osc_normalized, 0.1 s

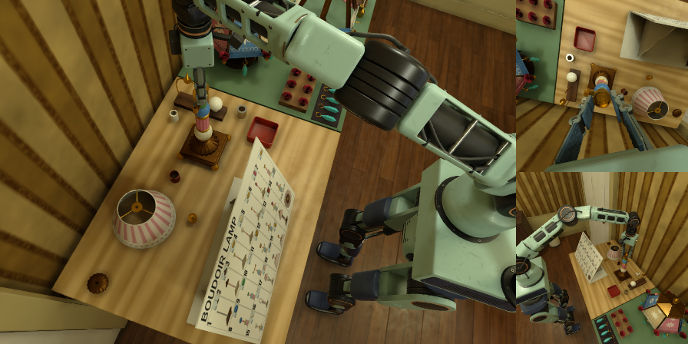R 675 -93 287, -1 0 -100, -46 89 1, 37. Base. Camera 457 373 929, 3 -43 -90, -95 -30 11

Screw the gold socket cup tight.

[0.000, 0.000, 0.000, 0.000, 0.000, 0.000, 0.80, 0.000, 0.000, 0.000]
